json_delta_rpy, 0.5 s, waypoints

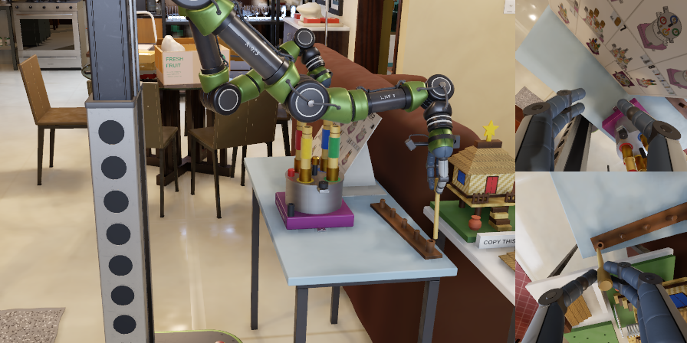R 699 -202 958, 8 3 -100, 12 99 4, 8, tips 0 -13 145, 12 12 146, -12 13 146. L 490 359 1010, 0 1 -100, 70 -72 -1, 45, tips 0 32 146, 12 -30 147, -12 -31 147. Base. Camera 103 -1559 1501, 9 94 -34, 100 -9 1

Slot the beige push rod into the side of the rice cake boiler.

{"right": {"position": {"x": -74.6, "y": -84.0, "z": 1.5}, "rotation": {"roll": 0.1, "pitch": -36.6, "yaw": -46.4}, "grip": 0.00, "thumb": {"thumb_x": 0.0, "thumb_y": 6.2, "thumb_z": -2.4}, "index": {"index_x": 0.0, "index_y": -3.4, "index_z": -1.4}, "middle": {"middle_x": 0.0, "middle_y": -5.6, "middle_z": -2.1}}, "left": {"position": {"x": 0.0, "y": 0.1, "z": 0.0}, "thumb": {"thumb_x": 0.0, "thumb_y": -0.1, "thumb_z": 0.0}, "index": {"index_x": 0.0, "index_y": 0.5, "index_z": 0.0}, "middle": {"middle_x": 0.0, "middle_y": -0.8, "middle_z": -0.1}}, "base": {"forward": 0.0, "left": -0.1, "turn_left": 0.0}}
